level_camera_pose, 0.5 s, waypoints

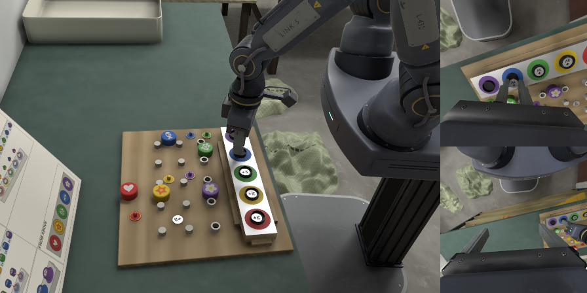R 194 373 972, 0 100 0, -2 0 -100, 110. L 87 618 688, 0 100 0, -26 0 -97, 20. Base. Camera 679, 5 67 74, 100 -7 0
R549593493500600500498500400110 L522654422500600500474500403020 B500500500

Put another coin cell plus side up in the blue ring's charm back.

L523656423500600500483500401017
